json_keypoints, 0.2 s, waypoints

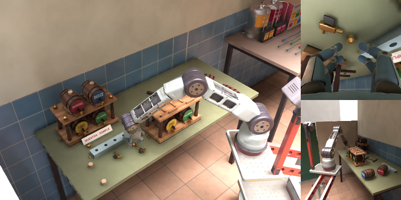R 933 -102 53, -7 -42 -91, 99 -16 0, 36, tips 18 -27 147, 18 26 146, -18 26 147, -18 -27 146. Base. Camera 925 1134 1329, -5 -78 -63, -100 6 0
{"arm": {"points": [941.9, -51.9, 162.1, 905.6, -97.3, 53.4, 961.3, -106.5, 53.3], "thumb": [18.2, -26.7, 146.9], "index": [18.4, 25.8, 146.3], "middle": [-18.4, 26.2, 146.6], "ring": [-18.4, -26.7, 146.5]}, "base": [0.0, 0.0, 0.000]}

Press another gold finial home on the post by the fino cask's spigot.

{"arm": {"points": [940.8, -54.5, 152.1, 904.3, -99.8, 43.4, 960.3, -109.1, 43.3], "index": [18.4, 26.1, 146.3], "middle": [-18.4, 25.9, 146.3], "ring": [-18.4, -27.3, 146.5]}}
